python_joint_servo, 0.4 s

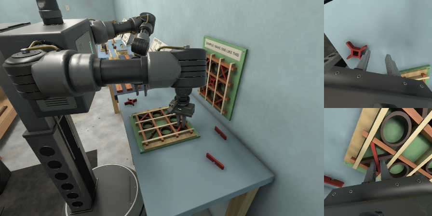R joints 91 9 -111 94 -69 -1 119, 513 -75 34, 1 1 -100, -82 57 0, 13. L joints 96 32 -118 143 -70 -17 87, 339 233 61, 0 0 -100, 94 -35 0, 42. Torso joints 722. Base. Camera 335 -702 563, 11 83 -55, 99 -16 -3
right.servo_j([1.596, 0.161, -1.934, 1.638, -1.197, -0.014, 2.079])
right.gripper.move(0.013)
left.servo_j([1.681, 0.560, -2.064, 2.503, -1.227, -0.297, 1.513])
left.gripper.move(0.042)
torso.move(0.722)
base.move(0.000, 0.000, 0.000)

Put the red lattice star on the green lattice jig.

right.servo_j([1.619, 0.167, -1.918, 1.659, -1.215, 0.002, 2.093])
left.servo_j([1.681, 0.560, -2.064, 2.503, -1.227, -0.297, 1.514])
